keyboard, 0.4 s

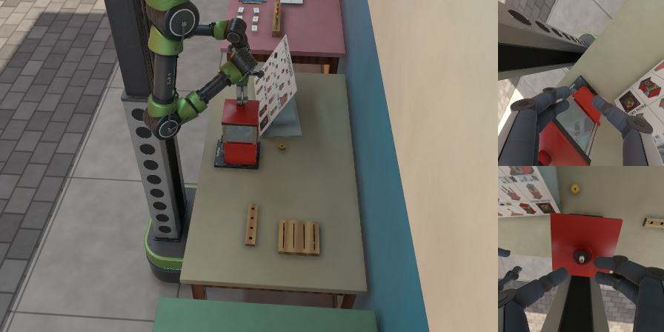R -32 1209 1473, -3 100 5, 10 5 -99, 33, tips 0 -25 129, 12 25 131, -12 25 131. L -67 1270 1648, -31 92 -23, 77 39 51, 32, tips 0 25 145, 12 -24 146, -12 -24 147. Base. Camera 1538, 0 74 68, 100 0 0

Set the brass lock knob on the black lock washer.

R> z5 thumb 0 -5 4 index 0 4 4 middle 0 4 4 L> x1
